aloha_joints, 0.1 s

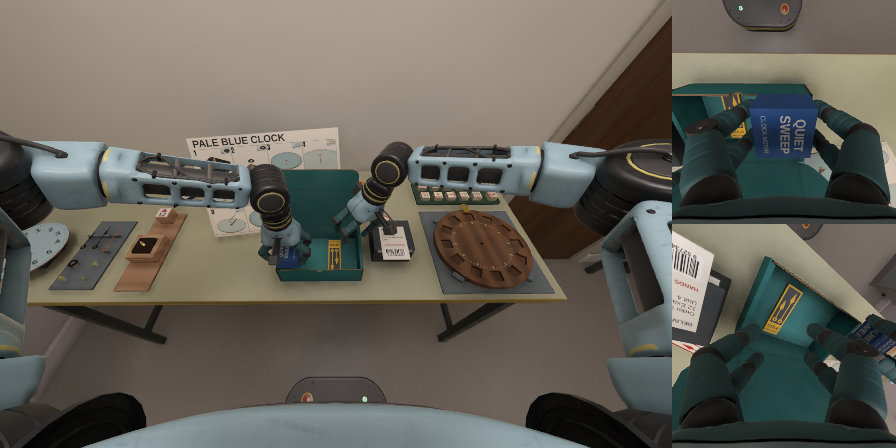R joints 96 31 -109 96 103 -58 -62, 479 -40 982, 1 30 -95, -52 81 25, 47, tips 19 -31 131, 19 32 131, -19 31 130, -19 -32 131. L joints 105 35 -120 111 94 -66 -18, 421 119 962, -1 0 -100, 0 100 0, 53, tips 19 34 131, 19 -35 131, -19 -35 131, -19 35 131. Torso joints 768. Base. Head 0 52. Camera 129 1 1461, 61 0 -79, 0 -100 0
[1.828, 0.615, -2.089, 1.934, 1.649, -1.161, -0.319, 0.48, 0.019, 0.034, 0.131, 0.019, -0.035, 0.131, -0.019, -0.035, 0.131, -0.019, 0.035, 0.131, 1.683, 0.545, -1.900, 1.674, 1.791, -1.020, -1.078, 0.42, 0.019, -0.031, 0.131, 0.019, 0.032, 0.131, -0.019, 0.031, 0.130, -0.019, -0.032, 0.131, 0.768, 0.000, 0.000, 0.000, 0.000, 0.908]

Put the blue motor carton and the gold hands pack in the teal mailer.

[1.726, 0.443, -2.052, 1.648, 1.689, -1.150, -0.420, 0.34, 0.019, 0.030, 0.130, 0.019, -0.028, 0.130, -0.019, -0.028, 0.130, -0.019, 0.027, 0.130, 1.663, 0.773, -1.775, 1.713, 1.921, -1.072, -1.597, 0.42, 0.019, -0.031, 0.131, 0.019, 0.032, 0.131, -0.019, 0.032, 0.131, -0.019, -0.032, 0.131, 0.768, 0.000, 0.000, 0.000, 0.000, 0.905]
